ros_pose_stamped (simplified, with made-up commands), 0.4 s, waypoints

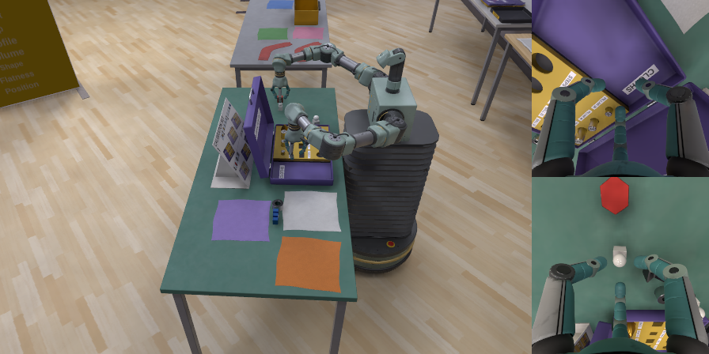R 585 -401 82, -1 0 -100, -87 50 1, 46, tips 0 -31 146, 27 15 147, -27 15 147. L 494 196 122, 0 -1 -100, 27 96 -1, 50, tips 0 33 147, 28 -17 147, -29 -17 147. Base. Camera 485 1786 1354, 7 -75 -66, -100 -7 -4
right_pose: {position: {x: 0.5847, y: -0.4005, z: 0.0820}, orientation: {x: 0.500, y: -0.866, z: -0.003, w: 0.002}}
right_gripper: {position: 0.0456}
right_thumb: {thumb_x: 0.0000, thumb_y: -0.0305, thumb_z: 0.1462}
right_index: {index_x: 0.0271, index_y: 0.0150, index_z: 0.1469}
right_middle: {middle_x: -0.0268, middle_y: 0.0153, middle_z: 0.1467}
left_pose: {position: {x: 0.4937, y: 0.1960, z: 0.1224}, orientation: {x: 0.135, y: 0.991, z: -0.003, w: 0.002}}
left_gripper: {position: 0.0501}
left_thumb: {thumb_x: 0.0000, thumb_y: 0.0332, thumb_z: 0.1472}
left_index: {index_x: 0.0284, index_y: -0.0166, index_z: 0.1468}
left_middle: {middle_x: -0.0286, middle_y: -0.0166, middle_z: 0.1470}
base: {forward: 0.0000, left: 0.0000, turn_left: 0.000}

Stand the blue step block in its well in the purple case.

right_pose: {position: {x: 0.5841, y: -0.3996, z: 0.0541}, orientation: {x: 0.500, y: -0.866, z: -0.003, w: 0.002}}
right_thumb: {thumb_x: 0.0000, thumb_y: -0.0311, thumb_z: 0.1462}
right_index: {index_x: 0.0276, index_y: 0.0151, index_z: 0.1468}
right_middle: {middle_x: -0.0269, middle_y: 0.0154, middle_z: 0.1467}
left_pose: {position: {x: 0.5003, y: 0.3613, z: 0.1198}, orientation: {x: 0.081, y: 0.997, z: -0.002, w: 0.001}}
left_thumb: {thumb_x: 0.0000, thumb_y: 0.0333, thumb_z: 0.1472}
left_index: {index_x: 0.0282, index_y: -0.0165, index_z: 0.1467}
left_middle: {middle_x: -0.0282, middle_y: -0.0160, middle_z: 0.1469}
base: {forward: 0.0001, left: -0.0001, turn_left: 0.000}
